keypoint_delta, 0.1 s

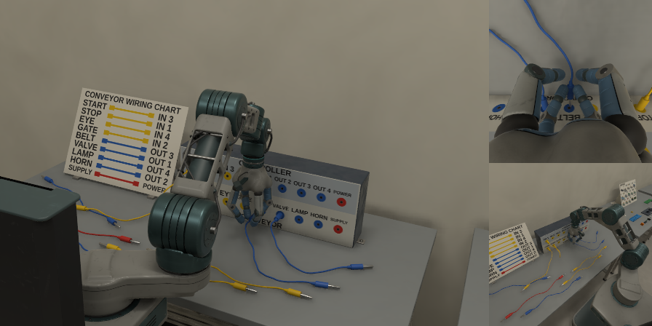R 51 759 1439, 0 100 1, -35 0 94, 27, tips 0 -26 158, 26 0 158, 0 20 159, -19 0 159. Base. Camera 1625, 2 38 92, 100 -5 0

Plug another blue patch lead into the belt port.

R505503504495500512505500485t500500500i500500500m500486493r514500493 B500500500
